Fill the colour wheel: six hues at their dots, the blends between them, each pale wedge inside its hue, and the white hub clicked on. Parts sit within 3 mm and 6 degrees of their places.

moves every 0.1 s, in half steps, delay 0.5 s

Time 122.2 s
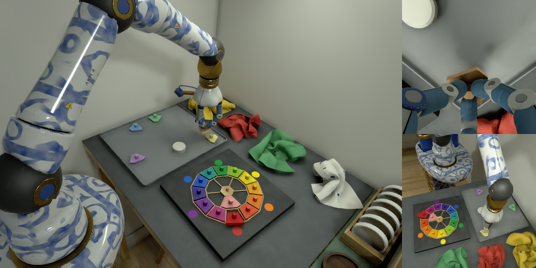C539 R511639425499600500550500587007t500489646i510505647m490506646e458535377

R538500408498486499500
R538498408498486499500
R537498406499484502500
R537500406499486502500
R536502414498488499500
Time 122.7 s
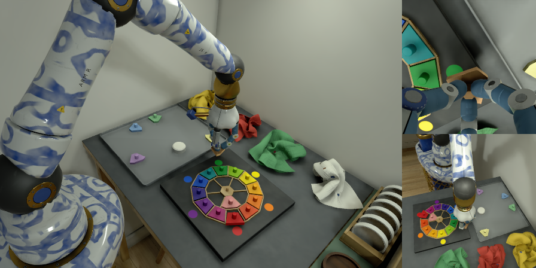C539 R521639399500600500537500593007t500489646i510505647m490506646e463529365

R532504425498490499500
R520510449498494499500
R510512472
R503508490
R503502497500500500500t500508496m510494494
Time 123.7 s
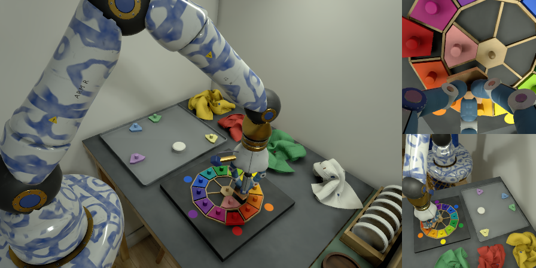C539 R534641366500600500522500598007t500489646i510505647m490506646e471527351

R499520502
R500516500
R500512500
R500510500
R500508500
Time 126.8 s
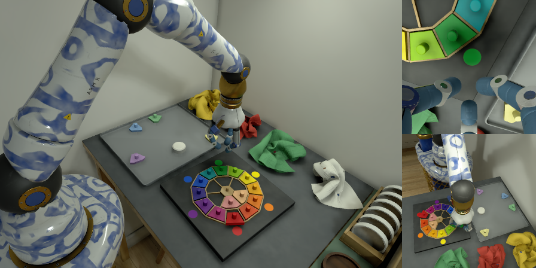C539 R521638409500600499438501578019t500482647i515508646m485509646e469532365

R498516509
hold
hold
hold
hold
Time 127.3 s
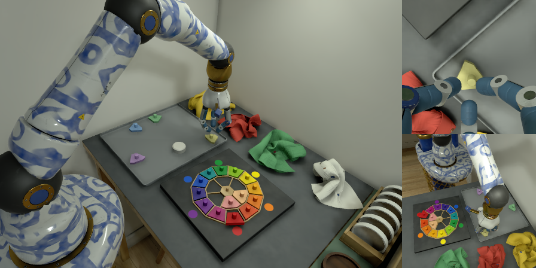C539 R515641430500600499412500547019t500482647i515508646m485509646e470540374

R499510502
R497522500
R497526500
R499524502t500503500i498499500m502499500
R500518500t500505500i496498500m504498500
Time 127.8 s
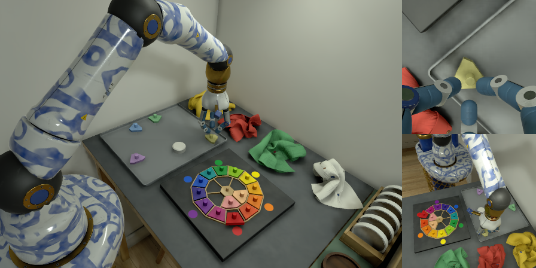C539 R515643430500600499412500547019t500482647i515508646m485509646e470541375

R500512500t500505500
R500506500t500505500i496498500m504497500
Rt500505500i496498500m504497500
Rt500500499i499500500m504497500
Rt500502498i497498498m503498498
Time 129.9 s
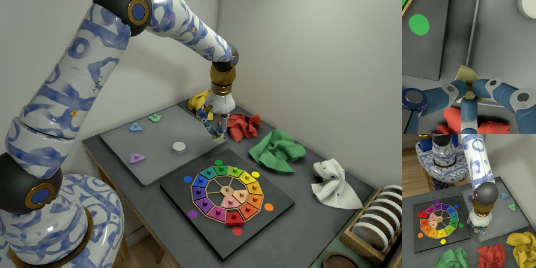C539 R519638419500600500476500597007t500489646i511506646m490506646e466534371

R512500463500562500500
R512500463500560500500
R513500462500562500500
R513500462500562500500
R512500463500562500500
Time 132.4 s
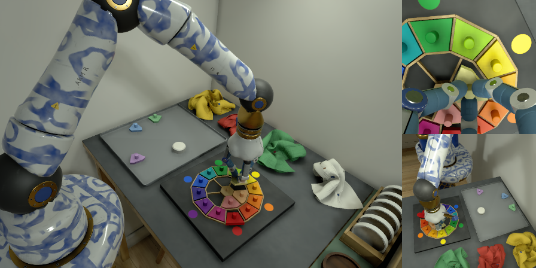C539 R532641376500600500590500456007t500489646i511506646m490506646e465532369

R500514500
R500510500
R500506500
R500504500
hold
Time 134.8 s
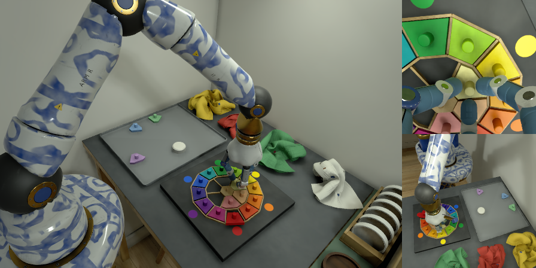C539 R532643377500600500591500458019t500483646i515508647m485508646e464532369

R434500573500444500500
R431500573500444500500
R433498574500444500500
R435498574500446500500
R434500575502446501500
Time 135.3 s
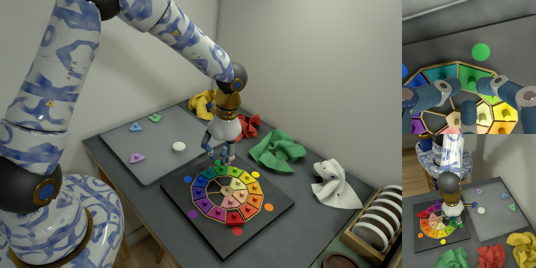C539 R516638395500600500600500504019t500482646i515509647m484509646e454527369

R431500576502444501500e477508522
R433500574500444500500
R433500574500444500500
R433500574500444500500
R433498574500444500500
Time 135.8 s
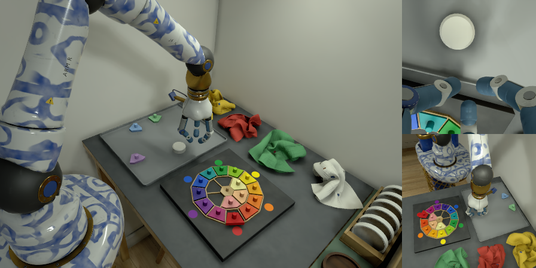C539 R499638413500600500587500550019t500482646i515509647m484509646e448527372

R434500573500446500500
R434502573502446501500
R438506571502450501500
R444512563500456500500
R462520541500472500500
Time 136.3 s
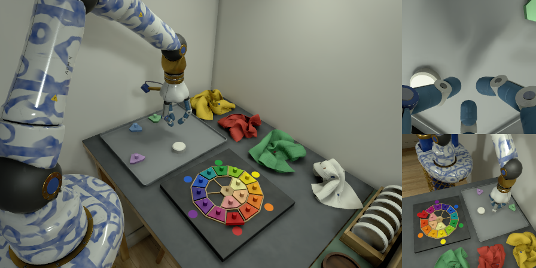C539 R479638436500600499543500590019t500482646i515509647m484509646e441531380

R482524519502488501500
R495516506
hold
hold
hold
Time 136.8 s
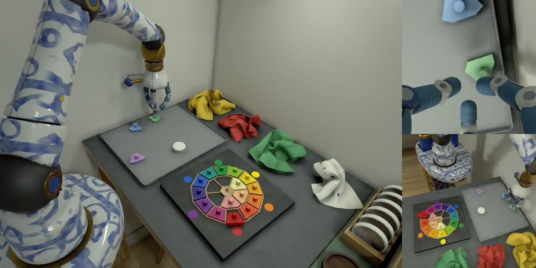C539 R463640455500600499499501600019t500482646i515509647m484509646e439539388

hold
R504506498
R507512498
R507518498
R504520498
R503520500
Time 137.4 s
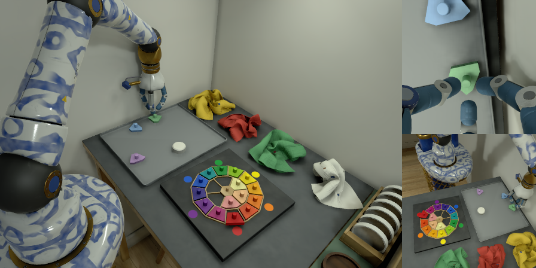C539 R461643457500600500496500600019t500482646i515509647m484509646e439540389

R502518501t500503500i497499500m502499500
R500512500t500505500i495498500m504498500
R500508500i495497500
Rt500505500i495497500m504498500
Rt500505500i495497500m504498500
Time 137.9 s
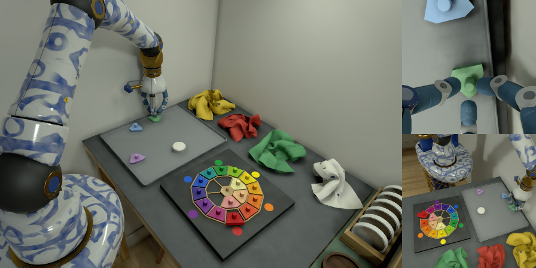C539 R463647456500600500496500600019t500482646i515509647m484509646e440542390

Rt500499500i499499499m504498500
Rt500502498i496497497m503498498
R500498500t500506497i492495495m507496496
R498488499t500509496i489494494m509495494
R501474496t500507497i491495496m507497496
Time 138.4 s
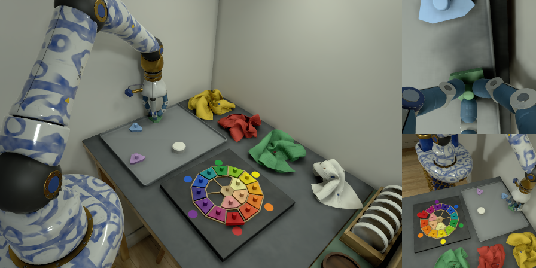C539 R463650456500600500496500600010t500487647i510506647m488507647e440543391

R513456484i492495496
R526444467500502500500
R544458445m507496496
R558482428500502500500
R564494421497504500500
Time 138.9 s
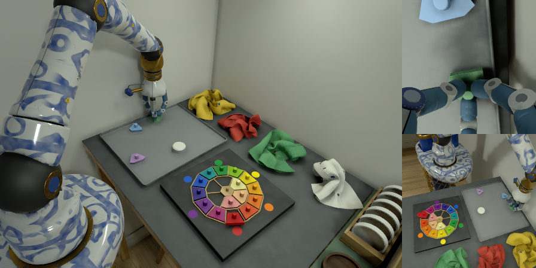C539 R463649456500600500496500600007t500488646i509506647m489506646e440542391

R565498419497504500500
R564500421t500507496i491494494m508495495
R564500421500502500500t500508496i490494494m509495495e516482467
R564500418498504499500t500507497i491494495m508495496e516484467
R564500418498504499500e522486466
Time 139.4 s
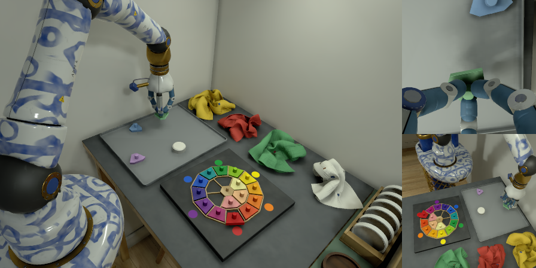C539 R473639442500600500498500600007t500488646i509506647m489506646e444531379

R565500419i491494495
R565500419498502499500m508495495
R564500421498504499500t500506497i493495496m507496496
R565498419
R564498421499504502500
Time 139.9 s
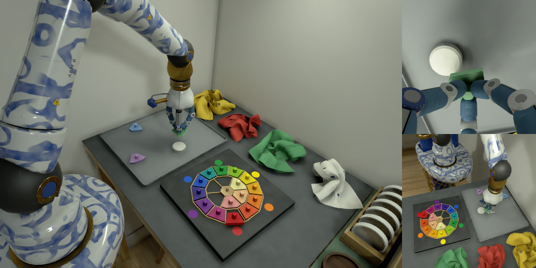C539 R489638422500600500501500600007t500488646i509506647m489506646e449526370

R561500421
R560504425498504499500
R554506433
R536508455
R520510475
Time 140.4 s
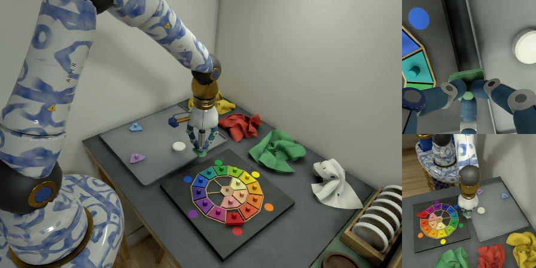C539 R509638397500600500504500600007t500488646i509506647m489506646e458524360

R508508491
hold
R500500500
hold
R500500500
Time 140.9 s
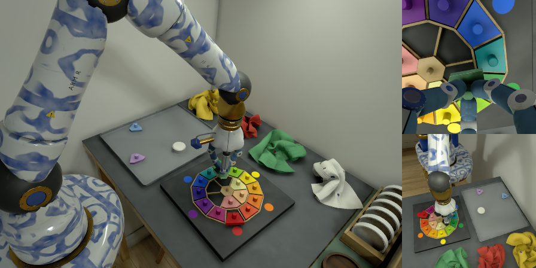C539 R522640381500600500506500600007t500488646i509506647m489506646e464525356

R500506500
R502514501500498500500
R502520501
R502520501500498500500
R500518500
R500514500
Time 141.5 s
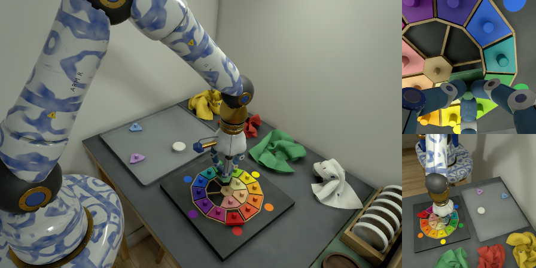C539 R522641380500600500506500600007t500488646i509506647m489506646e465525356

R500510500
Ri492493495
R500504500i493494496m506496497
Rt500507497i492493495m507495496
Rt500508496i491493494m508495495
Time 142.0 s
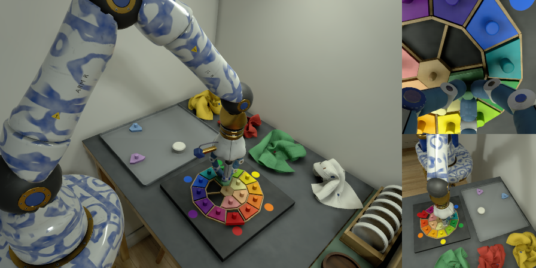C539 R522646380500600499504501600007t500488646i509506647m489506646e467527357

Rt500509496i490492494m509494495
Rt500507497i492494496m507496496
Rt500502499i497498499m502499499
R500500500t500499500i501500500m499500500
Rt500498500i501501500m499501500
Rt500498500i502501500m498501500
Rt500498500
Ri502501500
hold
R500498500t500499500i503502500m499501500
R500488500t500498500
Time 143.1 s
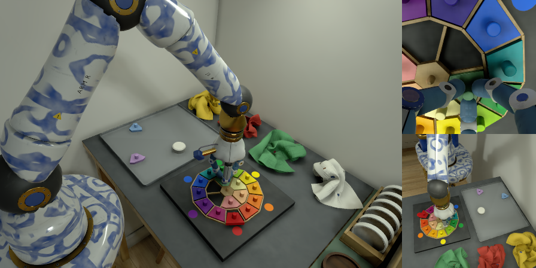C539 R522647380500600500504500600013t500485647i512507647m487507646e468528358

R497476503500504500500i503502500m498501500
R483462512500520500500i502501500
R467456525500536500500t500499500m499501500
R450468539502548501500
R440486546502558501500
R436498551500560500500m499501501
R435500553500560500500
R436500551502560501500e457498525
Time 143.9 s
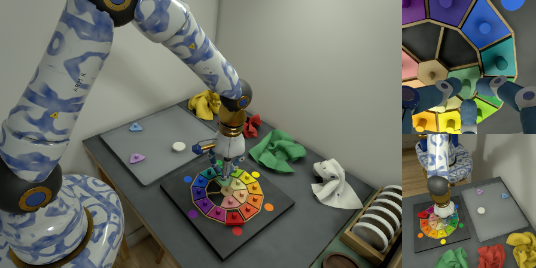C539 R520641382500600500515500599018t500483647i515509647m485508646e462524357

R434500550500560503500
R434500550500560503500
R436500551502560501500
R436500551502560501500
R436500551500560500500
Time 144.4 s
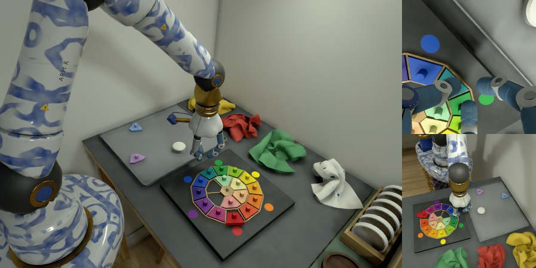C539 R503638395500600500564500577020t500482647i515509647m484509647e450522362

R436500551500560500500
R434500550502562501500
R435500548502560501500
R436500551502560501500
R436498551502560501500
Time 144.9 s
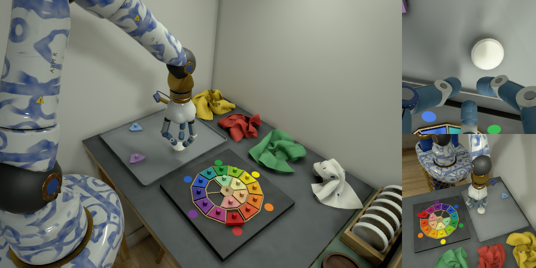C539 R487638408500600500593500536020t500482647i515509647m484509647e441522367

R434498550502560501500
R434500550500560500500
R437502549500560500500e449524525
R438508548502556501500e451526525
R446514541502546501500e460526524
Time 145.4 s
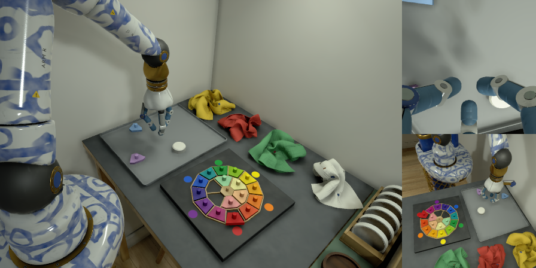C539 R468638424500600500596500473020t500482647i515509647m484509647e427525373

R465520528502530501500
R484522513502512501500
R496514505
R499504502500500500500
hold
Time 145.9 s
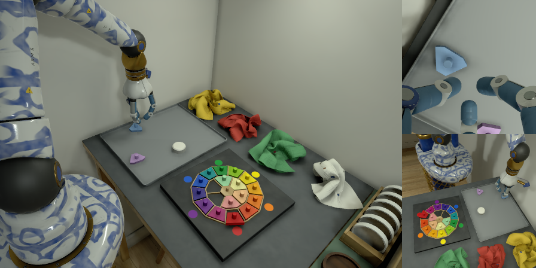C539 R451639438500600500568500427020t500482647i515509647m484509647e414532380

hold
R503510497
R504522495
R503526497
R501524498t500503500i497499500m503498500
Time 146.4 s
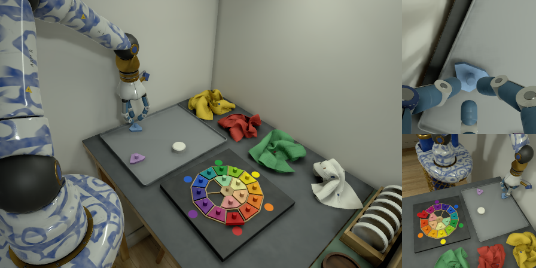C539 R447643441500600500561500421020t500482647i515509647m484509647e413534382

R500518500t500505500i496497500m505497500
R502512501t500505500i496497500
Rt500505500i495497500m505497500
Rt500505500i495497500m505497500
R498500499t500501499i499499499m502499499
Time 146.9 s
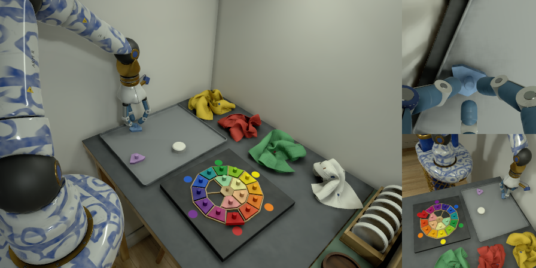C539 R448647440500600500561500421020t500482647i515509647m484509647e413536384

Rt500503497i495497496m506497496
R500498500t500507496i490495494m509494494
R500486500t500509496i488494493m511493493
R503472497500498500500
R515456484500482500500
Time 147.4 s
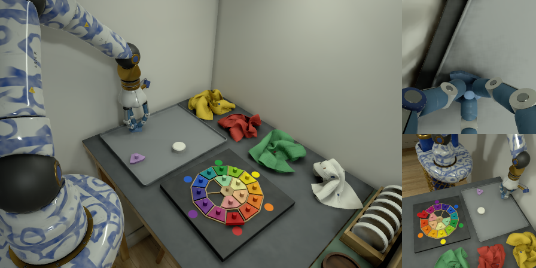C539 R448649440500600500561500421009t500488647i511506648m489506648e413536385

R532446470500464500500
R552462452500452500500
R566482437500442500500
R571496431498440499500
R571500431498440499500
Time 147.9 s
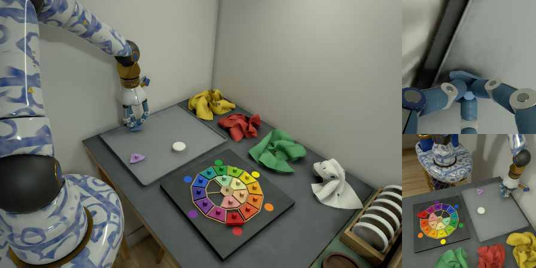C539 R448645439500600500563500422007t500488646i510506646m490506647e414533382

R572500430498440499500
R572500430498440499500
R572500430498438499500
R572500430498438499500i490493494
R571500431498440499500
